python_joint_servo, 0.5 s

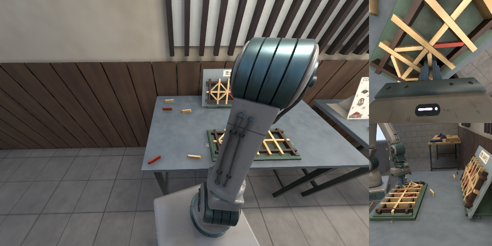R joints 22 11 -29 134 8 37 3, 284 -252 47, 0 0 -100, -86 -50 0, 9. Torso joints 450. Base. Camera 0 128 622, 66 -19 -73, -28 -96 0
arm.servo_j([0.376, 0.187, -0.504, 2.339, 0.147, 0.647, 0.053])
arm.gripper.move(0.009)
torso.move(0.450)
base.move(0.000, 0.000, 0.000)

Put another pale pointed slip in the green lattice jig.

arm.servo_j([0.397, 0.221, -0.489, 2.357, 0.190, 0.595, 0.011])
arm.gripper.move(0.024)
